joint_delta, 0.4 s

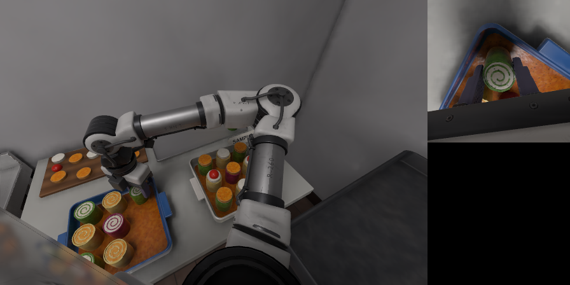R joints 2 105 -84 128 -74 85 -57, 398 334 50, -1 0 -100, 7 -100 0, 41. Torso joints 596. Base. Head 22 45. Camera 245 30 510, 66 26 -71, 37 -93 0

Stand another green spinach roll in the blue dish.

R500500500500500500500525 B500500500
